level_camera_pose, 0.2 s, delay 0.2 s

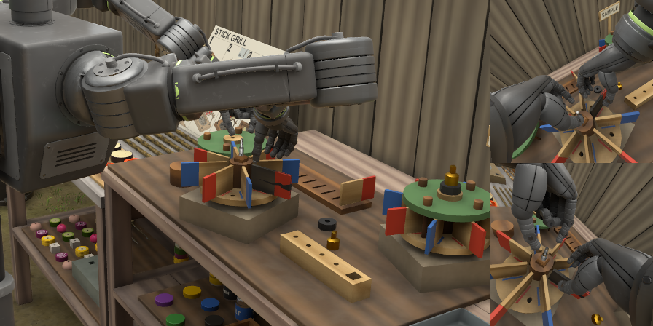R 52 540 1461, -22 97 13, 52 0 85, 36, tips 13 15 105, 17 63 106, 4 64 105, -11 64 102, -23 66 92. L 9 504 1497, 16 94 -30, -89 0 -46, 16, tips 13 -19 104, 13 -59 106, 5 -37 62, -8 -34 56, -18 -33 50. Base. Camera 705, 1 36 93, 100 -3 0
R513635615478597513552500585036t500500500i500500500m500500500r500500500l500500500 L502626624516594470411500454016t500500500i500500500m500500500r500500500l500500500 B500500500

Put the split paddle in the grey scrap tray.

R513647616478597513550500587025t500504500i500493500m500495500r500493500l500493500 L502640624517594470413500452016t500499500i500499500m499500500r500499500l500500501
